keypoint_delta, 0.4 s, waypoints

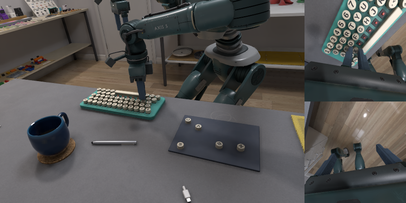R -157 198 983, 0 100 0, -41 0 91, 110. L -70 342 612, 0 100 1, 2 -1 100, 15. Base. Camera 385, -5 52 85, 99 10 0

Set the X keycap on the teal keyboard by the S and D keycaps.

L500502500500501485501501515 B500500500
